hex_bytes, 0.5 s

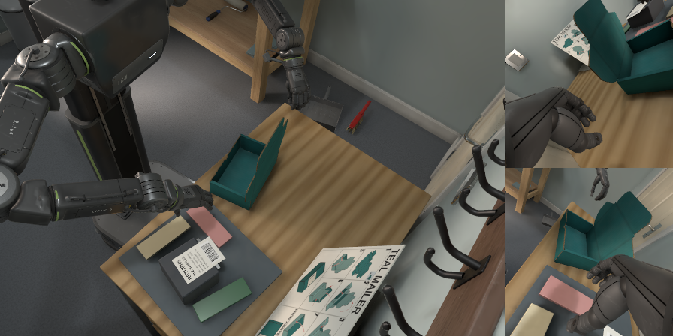R -100 920 492, -1 100 0, 83 1 55, 64, tips 12 1 105, 18 77 105, 3 77 105, -11 78 102, -23 79 90. L 193 918 880, 4 99 -13, -31 14 94, 18, tips 13 -24 105, 17 -54 105, 4 -54 105, -10 -55 102, -23 -57 92. Base. Camera 1868, 6 83 56, 100 -7 0

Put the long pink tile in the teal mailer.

78492FA8A7F57F56723538008008008008008008008008008008008008008008008008067FE800800800C8C800800800800800800800800800800800800800800800800800800
